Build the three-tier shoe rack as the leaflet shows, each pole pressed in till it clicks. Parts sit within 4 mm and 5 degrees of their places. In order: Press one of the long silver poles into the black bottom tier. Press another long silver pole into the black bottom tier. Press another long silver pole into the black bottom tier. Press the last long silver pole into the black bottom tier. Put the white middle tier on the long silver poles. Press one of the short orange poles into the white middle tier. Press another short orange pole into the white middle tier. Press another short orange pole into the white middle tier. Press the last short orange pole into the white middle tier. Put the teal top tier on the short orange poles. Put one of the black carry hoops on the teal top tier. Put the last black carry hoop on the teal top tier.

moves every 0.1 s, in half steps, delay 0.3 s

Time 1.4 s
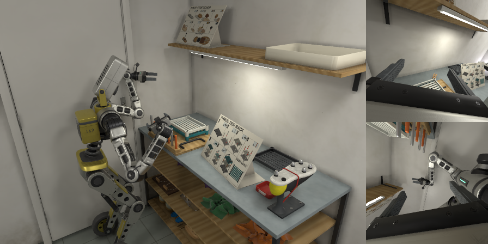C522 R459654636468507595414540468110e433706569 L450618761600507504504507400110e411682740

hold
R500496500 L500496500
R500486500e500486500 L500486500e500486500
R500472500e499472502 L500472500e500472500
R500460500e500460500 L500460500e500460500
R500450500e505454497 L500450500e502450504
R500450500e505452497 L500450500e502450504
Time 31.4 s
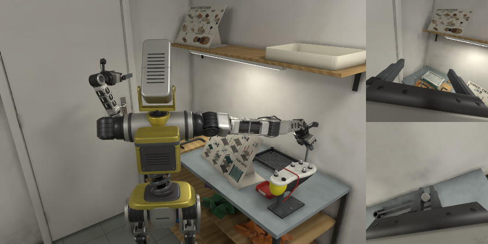C522 R683694609552581527544501410015e601632548 L416584639539507592592507461110e417648595

R500502500
hold
hold
R500502500500500500527
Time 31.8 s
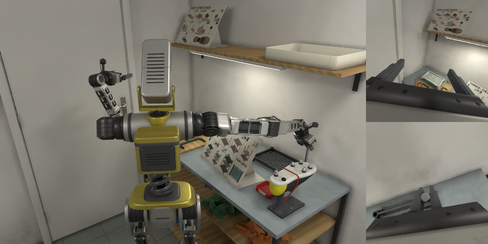C522 R683694609552581526544501410015e601632549 L416584639539507592592507461110e417648595

hold
R500500500
hold
R501494498
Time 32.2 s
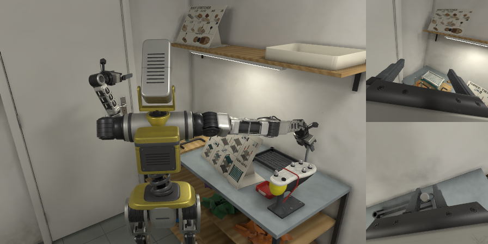C522 R683694609552581526544501410041e601632548 L416584639539507592592507461110e417648595

R500478500
R500456500
R499438502
R493428502
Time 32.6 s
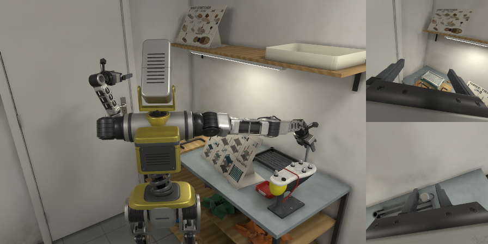C522 R683692609553581526544501410042e602631548 L416584639539507592592507461110e417648595

R470432511500496500500
R444438521500492500500
R421450530500486500500
R407458537500480500500
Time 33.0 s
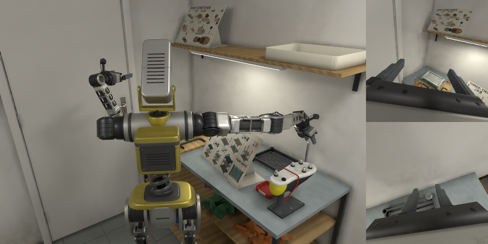C522 R682680610553581527544501410042e603625544 L416584639539507592592507461110e417648595

R398466543500476500500
R396470544499476502500
R397474547500476503500
R395474548502476501500
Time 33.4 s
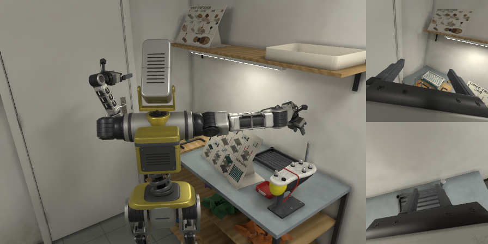C522 R664669616550580532555500416042e604615536 L416584639539507592592507461110e417648595

R397474547500474500500
R395474546500474500500
R395476546499476502500
R395478546499476502500
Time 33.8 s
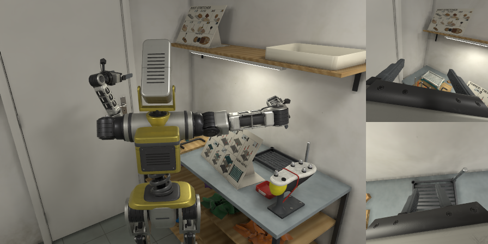C522 R639663627542581542570500429042e604611534 L416584639539507592592507461110e417648595

R395478546500476500500
R395478546500476500500
R396478544500476500500
R395478543502474501500e488542552
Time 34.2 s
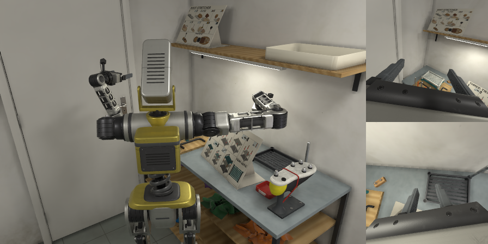C522 R620658636535581547580500441042e604615537 L416584639539507592592507461110e417648595

R393480544500474500500e483540558
R393482544500476500500e478536565
R392484543500476500500
R393484542500476500500
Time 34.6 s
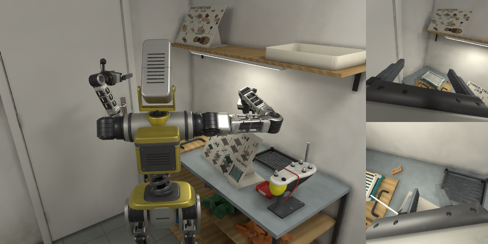C522 R594653646525581554591500458042e602627550 L416584639539507592592507461110e417648595

R392488540500476500500
R392490540500476500500
R396494538500480500500
R404496538500486500500
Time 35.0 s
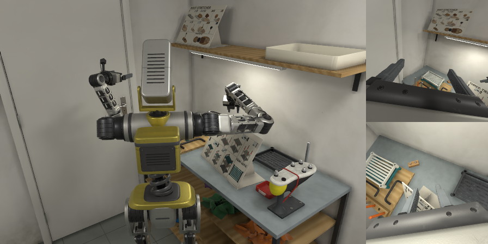C522 R574650654516581557596500473042e597632562 L416584639539507592592507461110e417648595

R423496530500492500500
R447496521
R474498510502498501500
hold
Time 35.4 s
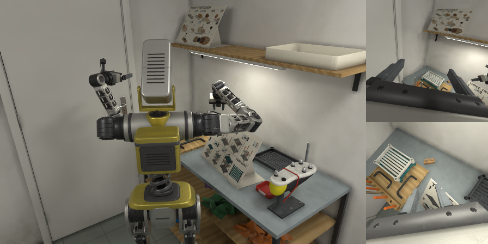C522 R551648663509581558599499486042e584636579 L416584639539507592592507461110e417648595

R501502498
hold
B500500501
B500500508
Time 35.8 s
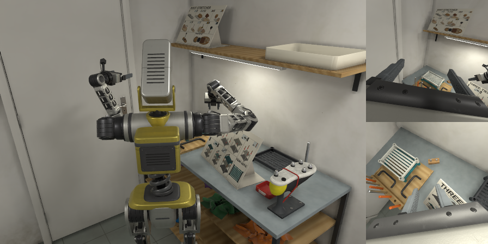C522 R548648665508581558599500487042e582637581 L416584639539507592592507461110e417648595

B500500521
R497500500 L497500500 B500500537
R494498501 L496500499 B500500551
R496498502 B500500561
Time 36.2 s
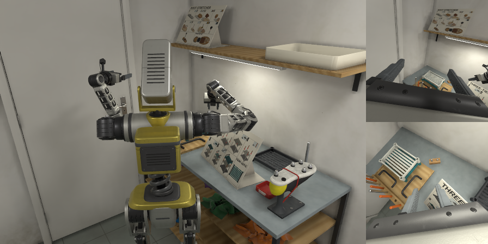C522 R546648666507581559599500488042e582637582 L414584638537507592592507462110e417648594

R497500500 L498500499 B500500569
L498500499 B500500573
B500500573
R500500500 B500500569
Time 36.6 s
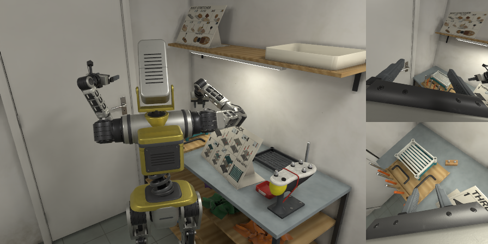C522 R521648675498581559600500504042e571637597 L395584627522507597597507477110e406648586

B500500563
B500500553
L502500501 B500500541
R503500500 B500500526
